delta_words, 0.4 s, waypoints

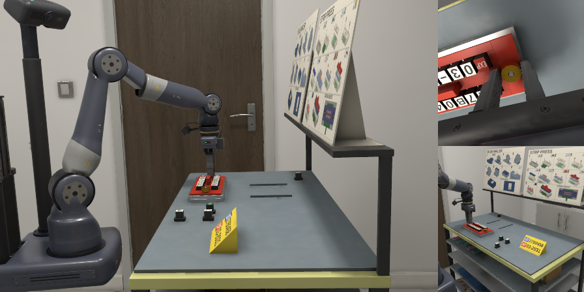R -36 290 1387, 0 100 0, 8 0 100, 29. Base. Camera 342, -1 15 99, 100 4 0

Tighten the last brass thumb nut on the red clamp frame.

R left 1 away 1 ccw 17
